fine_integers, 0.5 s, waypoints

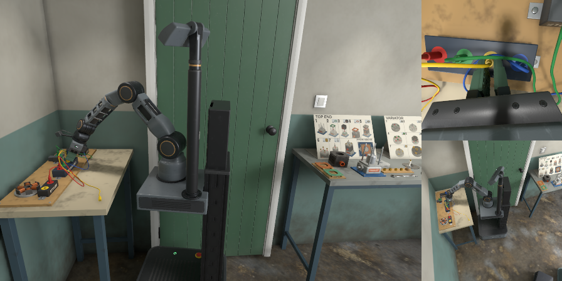R 614 -54 69, 45 20 -87, 42 -91 0, 10. Base. Camera -180 1186 631, 4 -95 -32, -100 -6 5
61371,-5422,6882,-28714,-6253,-7536,1039,0,0,0

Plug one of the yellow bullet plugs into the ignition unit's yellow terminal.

61361,-5441,6961,-28716,-6254,-7531,2539,4,0,-2
